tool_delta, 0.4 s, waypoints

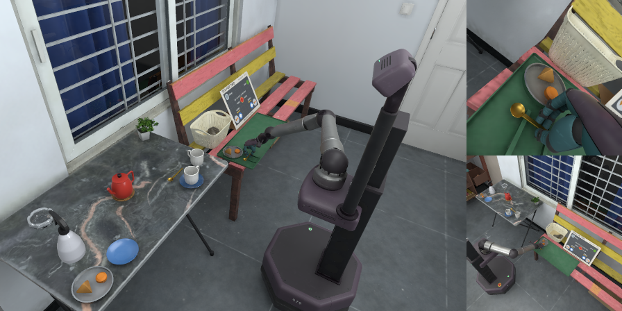R 183 1254 1610, 0 100 1, -88 -1 47, 4, tips 15 38 124, 24 57 126, 6 56 126, -10 40 64, -21 39 57. Base. Camera 1771, 4 62 79, 100 -7 0

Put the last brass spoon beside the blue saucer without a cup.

R524492456501499500496t501511496i499495498m500493497r500500496l501500498 B500500500
